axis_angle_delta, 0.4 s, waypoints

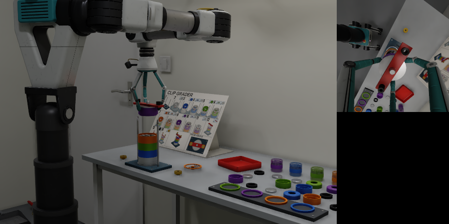R 491 -67 1045, 1 -1 -100, 94 -34 1, 73, tips 0 -44 199, 35 21 199, -39 22 200. Base. Camera -1041 -951 1283, 88 45 -14, 46 -89 -1

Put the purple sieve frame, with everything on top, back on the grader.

position: -0.5 0.0 -4.6; rotation: -0.03 0.69 0.72 0.5; gripper: 5.9; thumb: 0.0 1.6 -0.2; index: -1.7 -1.0 -0.4; middle: 2.1 -1.6 -0.5
base: 0.0 0.0 0.0
